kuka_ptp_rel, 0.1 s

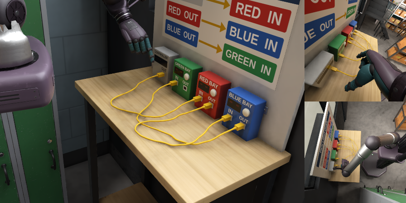R joints -43 56 6 79 133 -69 -16, 516 294 1022, 31 3 -95, 11 -99 0, 71, tips 15 -12 123, 16 105 124, 6 43 74, -10 41 64, -22 40 58. Torso joints 851. Base. Camera 90 -689 1413, 38 79 -48, 91 -41 5

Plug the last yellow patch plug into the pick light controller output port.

PTP_REL {A1 -0.12, A2 -2.55, A3 0.59, A4 2.06, A5 2.00, A6 -1.14, A7 -0.83}
GRIP(71.3)
